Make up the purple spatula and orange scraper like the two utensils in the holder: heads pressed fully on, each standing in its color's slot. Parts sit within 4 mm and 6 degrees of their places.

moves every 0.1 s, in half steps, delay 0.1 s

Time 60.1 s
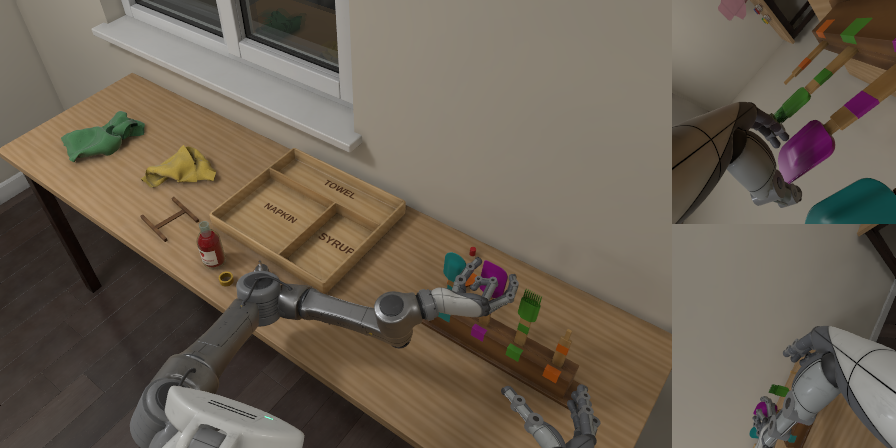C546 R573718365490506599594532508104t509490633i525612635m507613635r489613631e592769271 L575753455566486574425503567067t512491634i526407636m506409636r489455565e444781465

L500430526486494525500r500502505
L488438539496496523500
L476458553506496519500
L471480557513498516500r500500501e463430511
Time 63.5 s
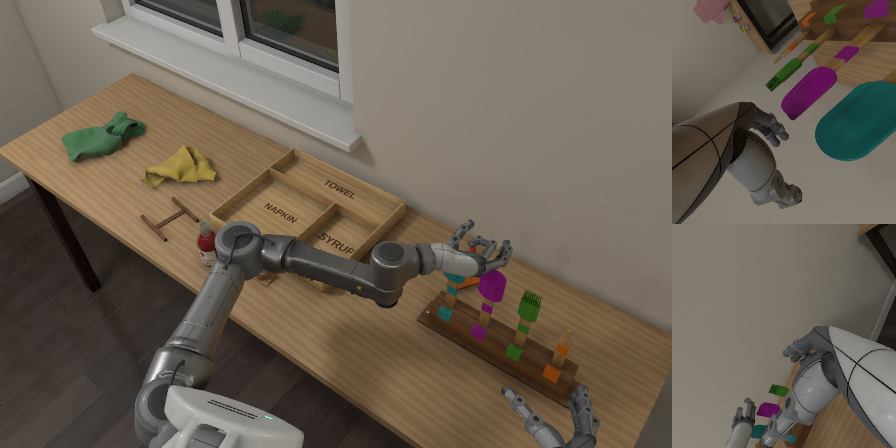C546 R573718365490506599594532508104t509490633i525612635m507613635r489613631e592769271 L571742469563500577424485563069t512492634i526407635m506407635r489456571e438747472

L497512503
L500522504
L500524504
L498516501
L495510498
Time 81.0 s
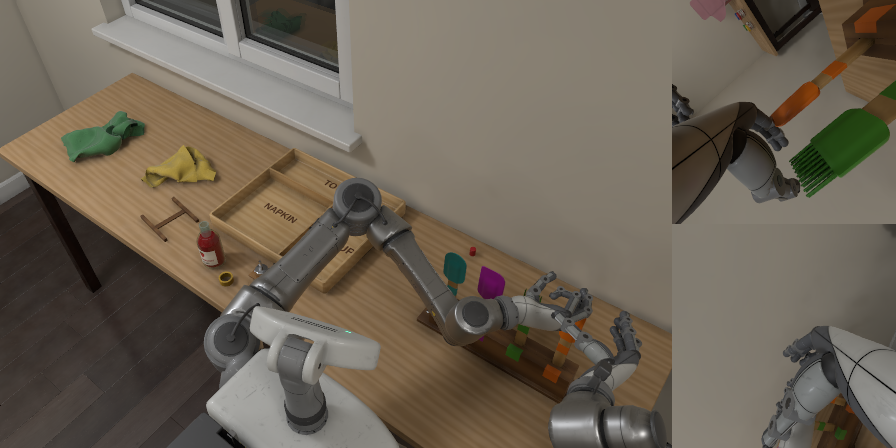C546 R601718399490506599594532508104t509490633i525612635m507613635r489613631e620770305 L607751441563501577423488563049t513483634i521417635m507416635r489457571e503729484

hold
Li508497500
L501520502
L501506502i509496501
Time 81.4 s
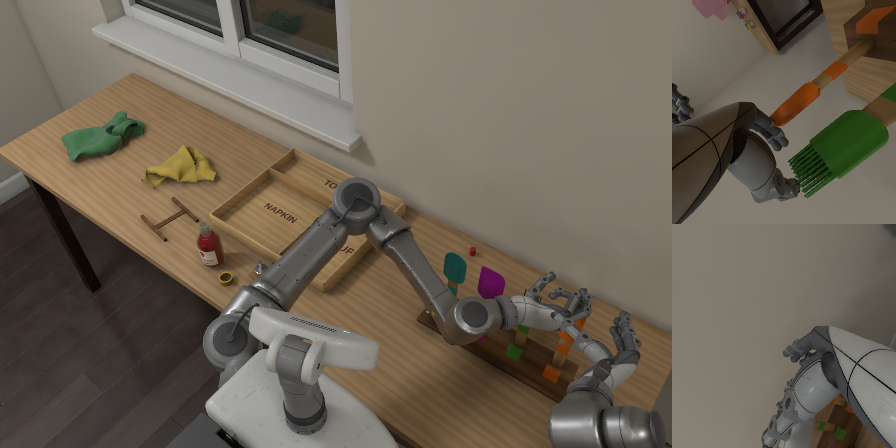C546 R601718399490506599594532508104t509490633i525612635m507613635r489613631e620770305 L607751441563502577423489563049t513483634i522418635m507416635r489457571e503729484

L501490502i509496501
L501474502i509497500
L498462501i507499500
L496466500
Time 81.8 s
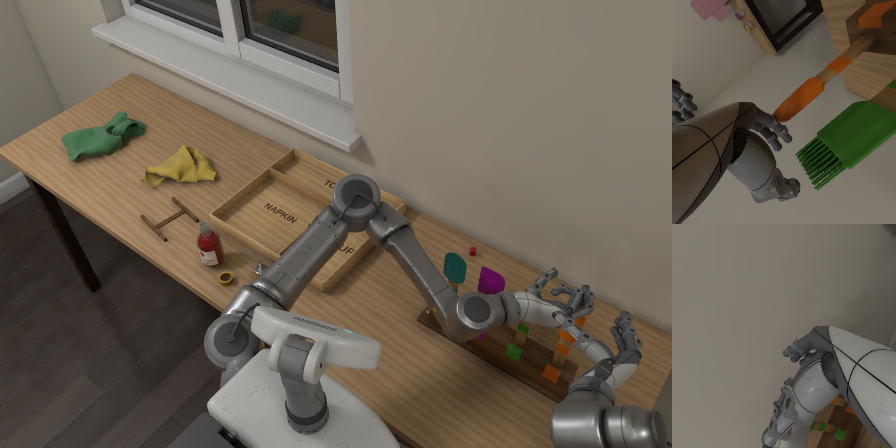C546 R601719400490506599594532508104t509490633i525612635m507613635r489613631e620770305 L608747441563502577424486563051t513483634i531414636m507416635r489457571e502726483

Li496501500
Li494502500
Li494502500
hold
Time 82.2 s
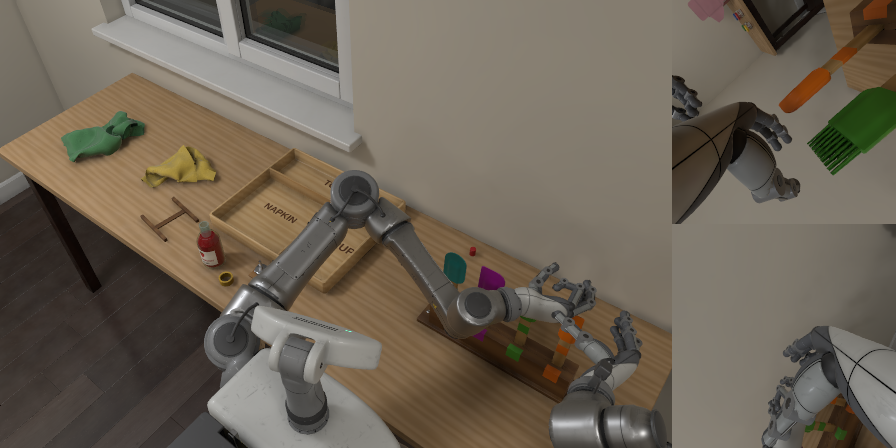C546 R601718400490506599594532508104t509490633i525612635m507613635r489613631e620769305 L608744441563500577423485563050t513483634i528415636m507416635r489457571e501723483

L496496500t500501500i499499500m500498500
L490488497t499504500i499495500m500495500
L484476493t499508500i500492500m500492500
L464472485t498510500i500490500m500490500
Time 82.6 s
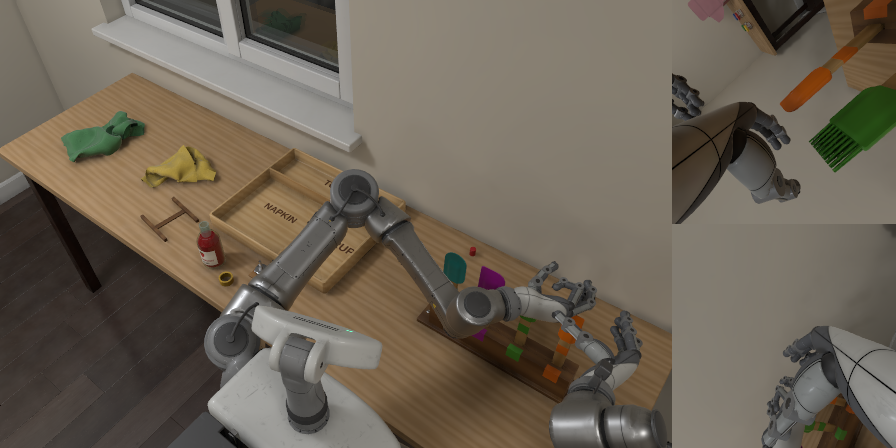C546 R601718400490506599594532508104t509490633i525612635m507613635r489613631e620769305 L607743441563500578423485562056t513485634i526413636m507413635r489457571e501722483

L442472474498500501500t498511500i500489500m500489500e484472502
L424478466t498509500i500491500m500491500e483470500
L415482461e485472500
L418488462e488478498
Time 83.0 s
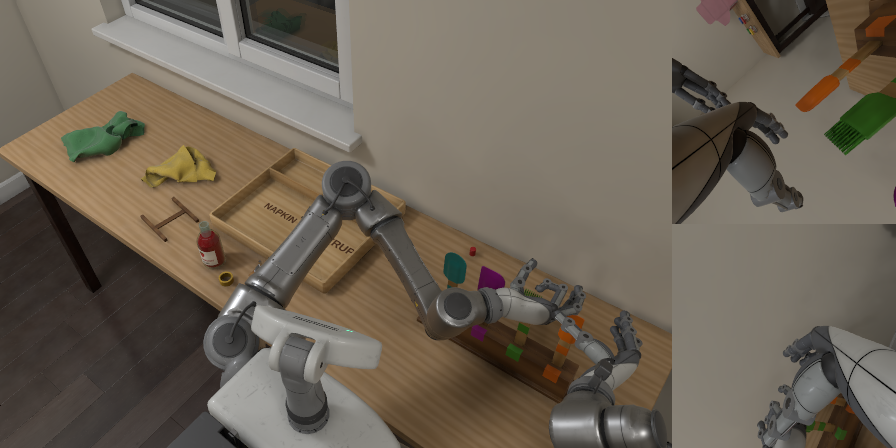C546 R601718400490506599594532508104t509490633i525612635m507613635r489613631e620769305 L595738435563501577424485563081t511497634i526400636m507400635r489457571e498716483

L426490467e492480497
L437490474e496484495
L448492478e498486494
L461496483
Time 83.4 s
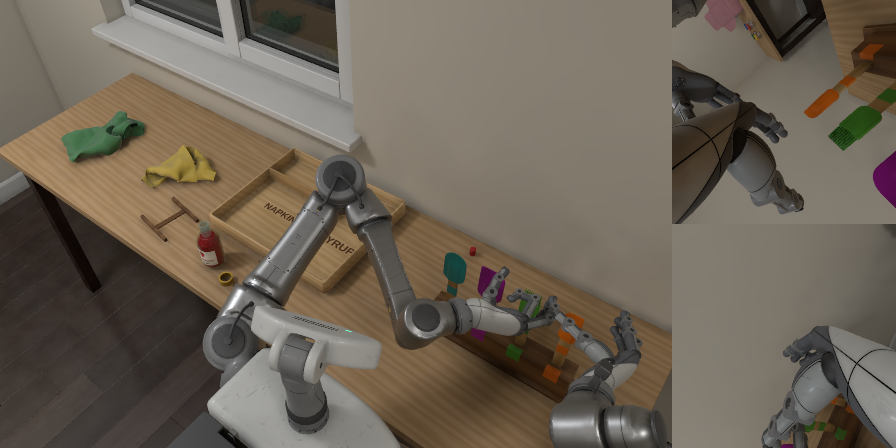C546 R601718400490506599594532508104t509490633i525612635m507613635r489613631e620769305 L581736429564501577424485563083t510499634i526399636m507399635r489457571e495712483

L471496488
L482496492
hold
hold
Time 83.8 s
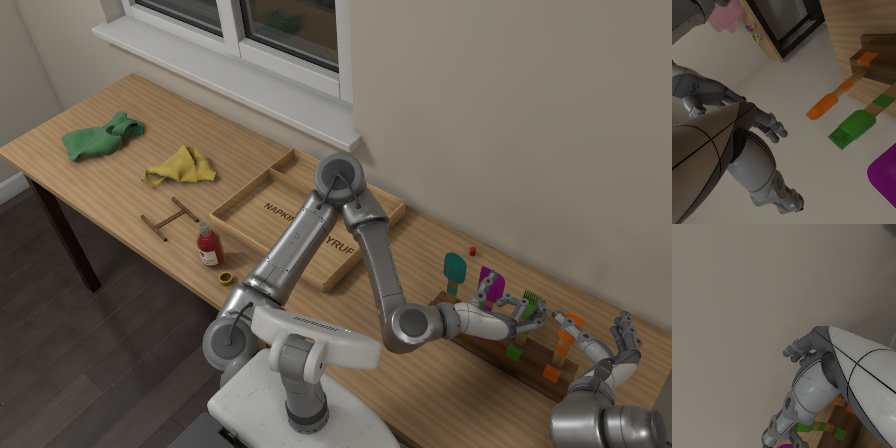C546 R601718400490506599594532508104t509490633i525612635m507613635r489613631e620769305 L576736427563501577424485563083t510499634i526399636m507399635r489457571e495710482

hold
hold
hold
hold
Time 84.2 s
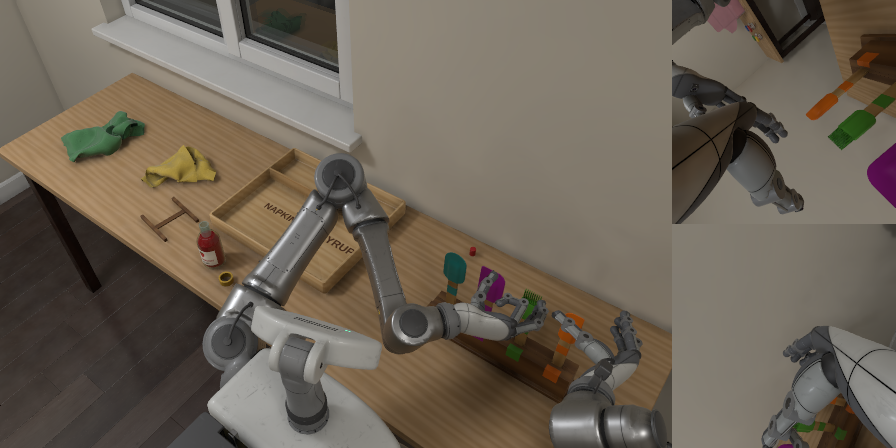C546 R601718400490506599594532508104t509490633i525612635m507613635r489613631e620769305 L577736427563501578423485563083t510499634i526399636m507399635r489457571e495710482

hold
hold
hold
hold
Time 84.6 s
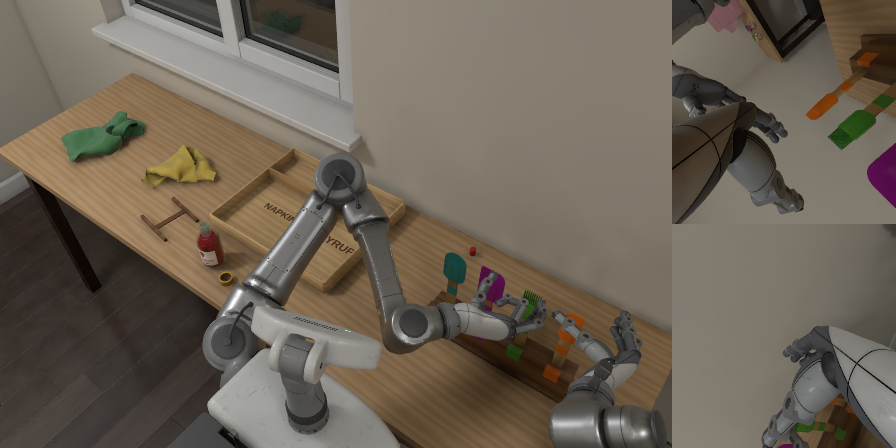C546 R601718400490506599594532508104t509490633i525612635m507613635r489613631e620769305 L577736427563501578423485563083t510499634i526399636m507399635r489457571e495710482

done
